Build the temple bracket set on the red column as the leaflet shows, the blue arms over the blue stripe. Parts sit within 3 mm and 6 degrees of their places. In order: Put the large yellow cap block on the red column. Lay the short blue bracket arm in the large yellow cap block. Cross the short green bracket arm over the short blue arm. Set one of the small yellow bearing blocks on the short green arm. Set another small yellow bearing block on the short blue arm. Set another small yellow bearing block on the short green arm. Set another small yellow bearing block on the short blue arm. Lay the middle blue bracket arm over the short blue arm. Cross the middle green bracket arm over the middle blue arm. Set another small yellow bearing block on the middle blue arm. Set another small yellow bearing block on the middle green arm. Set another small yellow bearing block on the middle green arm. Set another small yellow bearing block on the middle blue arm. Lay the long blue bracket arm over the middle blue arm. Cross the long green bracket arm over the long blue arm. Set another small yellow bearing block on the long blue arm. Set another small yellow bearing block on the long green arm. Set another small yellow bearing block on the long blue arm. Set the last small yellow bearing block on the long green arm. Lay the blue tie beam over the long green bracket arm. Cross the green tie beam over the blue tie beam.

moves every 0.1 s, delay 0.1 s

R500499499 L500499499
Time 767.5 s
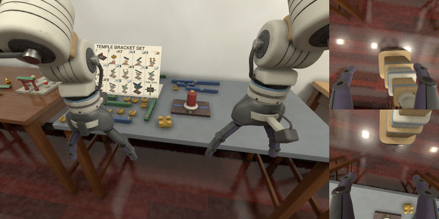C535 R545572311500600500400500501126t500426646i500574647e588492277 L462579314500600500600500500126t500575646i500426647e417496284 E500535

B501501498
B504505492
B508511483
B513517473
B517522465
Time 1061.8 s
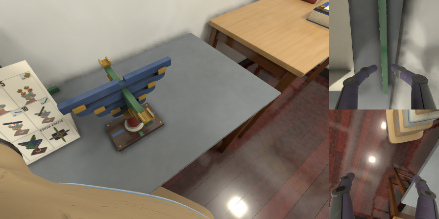C555 R615571270500600500418500558126t500426646i500574647e626496217 L350621356494600507434490575029t500523646i500477646e378535305 E523554

L495498498
hold
hold
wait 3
L502498498
hold
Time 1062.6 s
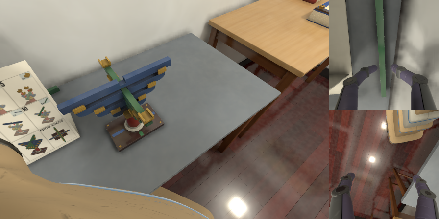C555 R615571270500600500418500558126t500426646i500574647e626496217 L348621356493599507434490575029t500523646i500477646e379536306 E523554

L502498498
hold
hold
L501502499
L501507499
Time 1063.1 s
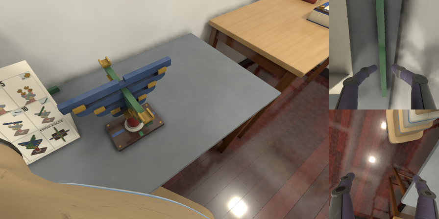C555 R615571270500600500418500558126t500426646i500574647e626496217 L348621356493599507434490575029t500523646i500477646e378536305 E523554

L501513498
L501517498
L500518499
L500516499
L501511499
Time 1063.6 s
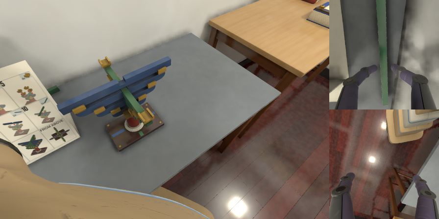C555 R615571270500600500418500558126t500426646i500574647e626496217 L349629356493600507434490575029t500523646i500477646e379538307 E523554

L501508498t500495500i500504500
L501505498
L501502499t500495500i500504500
Lt500495500i500505500
Lt500495500
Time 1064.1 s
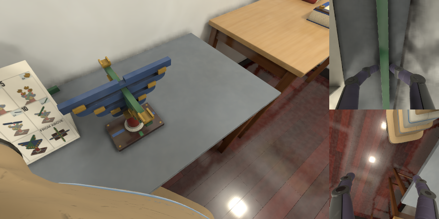C555 R615571269500600500418500558126t500426646i500574647e626496217 L349634355493600507434490575021t500519646i500481646e380541307 E523554

Lt500495500i500504500
Lt500499500i500501500
Lt500489495i500517493
Lt500478488i500533482
Lt500471483i500541473
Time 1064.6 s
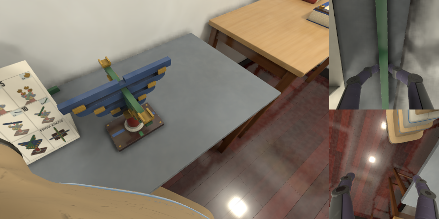C555 R615571269500600500418500558126t500426646i500574647e626496217 L349634356493599507434490575012t500514645i500485646e380541307 E523554

L500497499
L501495499i500541473
L501492498
L501488498
L500484498
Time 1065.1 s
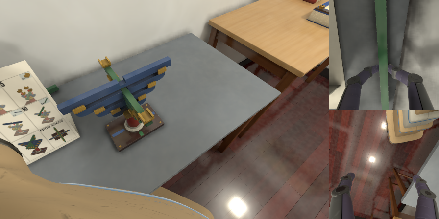C555 R615571269500600500418500558126t500426646i500574647e626496217 L349632355493599507434490575011t500513645i500485646e380540307 E523554

L500481498
L501481498
L501482499
L501485499
L501489498
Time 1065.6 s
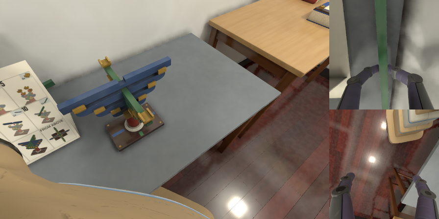C555 R615571269500600500418500558126t500426646i500574647e626496217 L348624356493599508434490575011t500513645i500485646e378537305 E523554

L501493498
hold
hold
hold
L503495499
L506492501
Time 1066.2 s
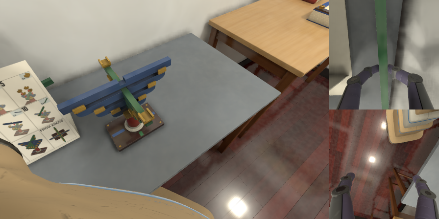C555 R615571269500600500418500558126t500426646i500574647e626496217 L349622356493599507434490575011t500513645i500485646e378536305 E523554

L515487506
L525483512
L537479517
L544478520500501500500
L550476524500502500500
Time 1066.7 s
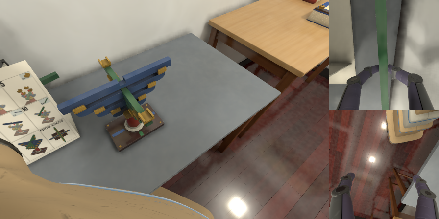C555 R615571270500600500418500558126t500426646i500574647e626496217 L361615362493599508434490575011t500513645i500485646e380533308 E523554

L551476523500504500500
L552476522500509500500
L550476521499513500500e527482522
L548477520499516500500e529480521
L549476519500517500500e530480519
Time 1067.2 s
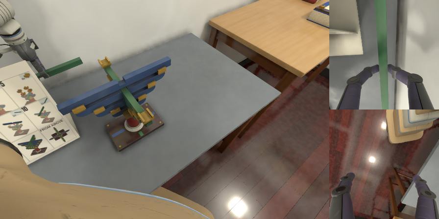C555 R615571269500600500418500558126t500426646i500574647e626496217 L384605373493599508444490582011t500513645i500485646e389527315 E523554

L548477516500518500500e530483517
L545477514500518500500e530486515
L545476512500519500500e532483513
L545476510500519500500e533482511
L544475507500519500500
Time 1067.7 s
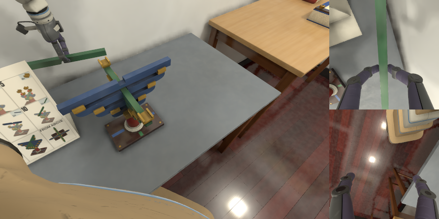C555 R615571269500600500418500558126t500426646i500574647e626496217 L411592383496599510477490597011t500513645i500485646e407515324 E523554

L543475504500520500500
L543475500500520500500e529482504
L542474496500520500500e526481501
L540473490500520500500e519479496
L539473484500520500500e514478493
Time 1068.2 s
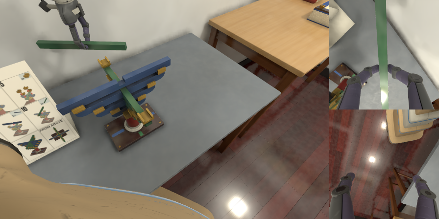C555 R615571269500600500418500558126t500426646i500574647e625496217 L431581384499599510509490599011t500512645i500485646e417508325 E523554

L536474478500520500500e509478491
L534475473500520500500t500474485i500542472e504477487
L531476467500520500500e499478486
L528477463500519500500e497479485
L525479459500518500500e495480483
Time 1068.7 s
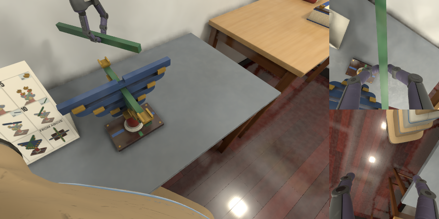C555 R614571269500600500418500558126t500426646i500574647e625496217 L451568371502599511547489588011t500513645i500485646e418494318 E523554

L523481456500518500500e494483484
L522483453499518500500e493487486
L522486451499517500500e494489488
L522489449499516499500e495491489
L522493448499515499500
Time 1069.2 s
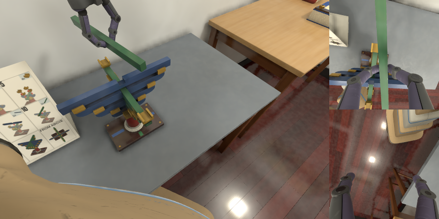C555 R615571269500600500418500558126t500426646i500574647e625496217 L462560350504599511570489570011t500513645i500485646e415487311 E523554

L521500450499511500500
L519507455499506500500
L514515468499503499500
L509519480
L504517492
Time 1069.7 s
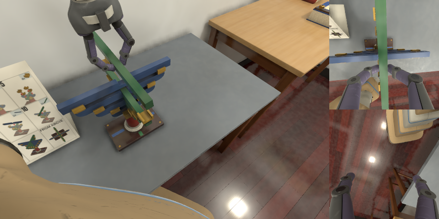C555 R615571270500600500418500558126t500426646i500574647e625496218 L472562328506599510581489557011t500513645i500485646e414485309 E523554

L501513497
L500508499
L499504499
hold
hold
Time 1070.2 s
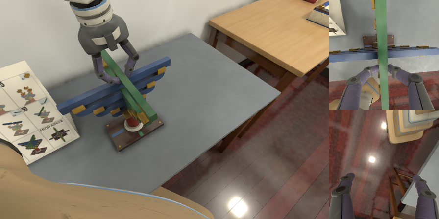C555 R615571269500600500418500558126t500426646i500574647e625496217 L474568325507599509581489557011t500513645i500485646e415488312 E523554

L499499499
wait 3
L498499500
L497499500
hold
hold
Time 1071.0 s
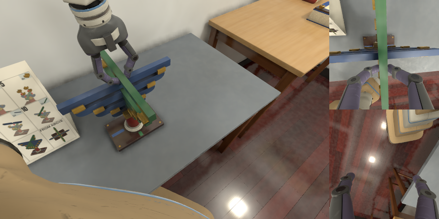C555 R615571269500600500418500558126t500426646i500574647e625496217 L473569326507599509581489557011t500513645i500485646e415488312 E523554

hold
L500499499498499503500
L500500500497499505500
L500501500497500504500
L499502500498500502500
L498504499t500474486i500542471
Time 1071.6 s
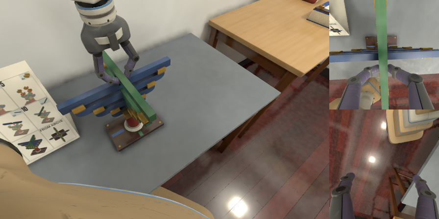C555 R615571269500600500418500558126t500426646i500574647e625496217 L473569326502600506581495558011t500513645i500485646e418487313 E523554

L498506499
L499505499e503500501
L500504499
hold
hold
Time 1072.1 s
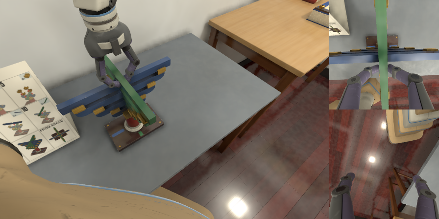C555 R615571269500600500418500558126t500426646i500574647e625496217 L473572326501600505581496558011t500513645i500485646e419488314 E523554

hold
L499499499
L499500499500501501500
L500502499
L500503499
L499503499
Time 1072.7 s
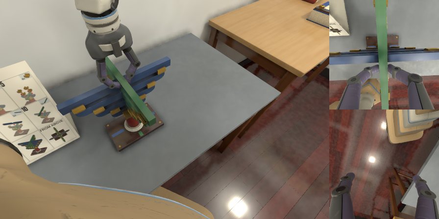C555 R615571269500600500418500558126t500426646i500574647e625496217 L473573326500600505582497558011t500513645i500485646e420488314 E523554

L499504499
L499504499
L499503499
L499502499
hold
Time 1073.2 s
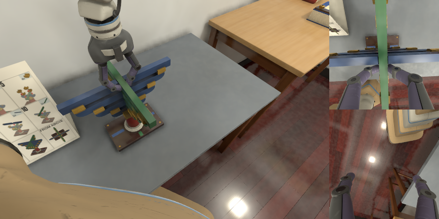C555 R615571269500600500418500558126t500426646i500574647e625496217 L473576326500600505582497558011t500513645i500485646e421490315 E523554

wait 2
Lt500486494i500524488
Lt500499500i500501500
Lt500502500i500498500
L499500499t500504500i500496500
Lt500504500i500497500
Lt500503500i500497500
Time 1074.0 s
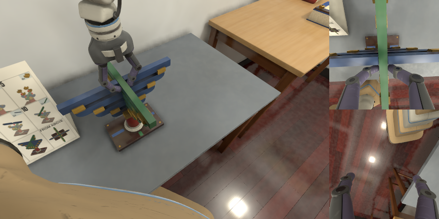C555 R615571269500600500418500558126t500426646i500574647e625496217 L473576326500600505582497558018t500516645i500482646e421490316 E523554

Lt500503500
Lt500503500
Li500499500
Lt500502500
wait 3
L499495499
L499490499
